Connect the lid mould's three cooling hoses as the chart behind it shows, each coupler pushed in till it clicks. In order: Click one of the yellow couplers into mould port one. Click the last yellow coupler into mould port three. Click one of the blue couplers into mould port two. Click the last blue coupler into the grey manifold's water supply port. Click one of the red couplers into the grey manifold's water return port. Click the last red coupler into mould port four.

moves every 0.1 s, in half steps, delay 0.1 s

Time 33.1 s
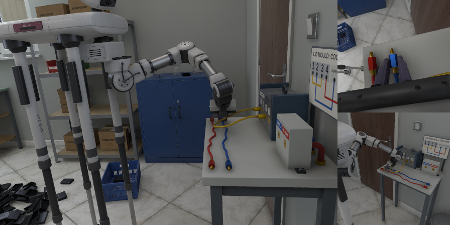C515 R561593534511577563598500482018e527514576

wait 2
R498492501
R491480502500502500500
R485462503500514500500
R481446502500530500500
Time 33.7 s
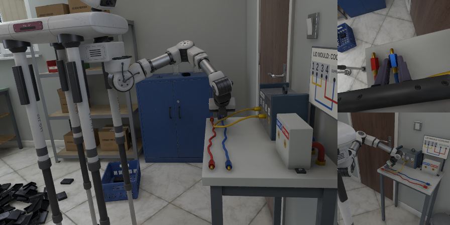C515 R560590534512577563598500481018e526513576

R484436496500542500500
R490432491500548500500
R500434482500552500500e468462529
R513438470500552500500e480490532
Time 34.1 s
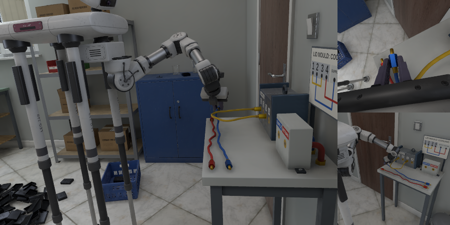C515 R557577533531576556587500451018e520502581

R531450458500550500500e491502520
R545464451500550500500e501518513
R554480445500552500500e509532513
R558492446498552500500e510532511
